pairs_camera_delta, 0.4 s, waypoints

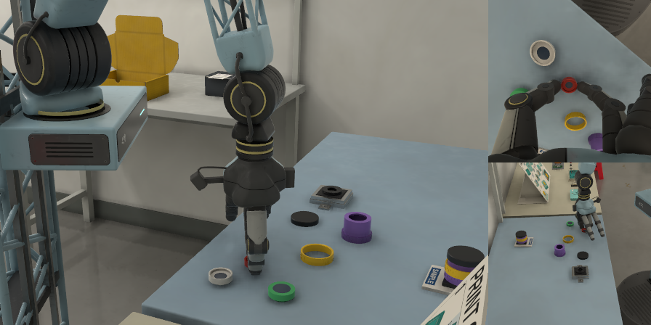R 16 153 1028, 0 94 35, -8 -35 93, 29, tips 0 -28 176, 30 125 157, 0 24 178, -30 125 157. Camera 507, 1 -94 -33

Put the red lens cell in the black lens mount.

position x=+0 y=+0 z=+0 grip=-16 thumb thumb_x=+0 thumb_y=+4 thumb_z=-1 index index_x=+0 index_y=-6 index_z=+6 middle middle_x=+0 middle_y=-6 middle_z=-2 ring ring_x=+0 ring_y=-6 ring_z=+6
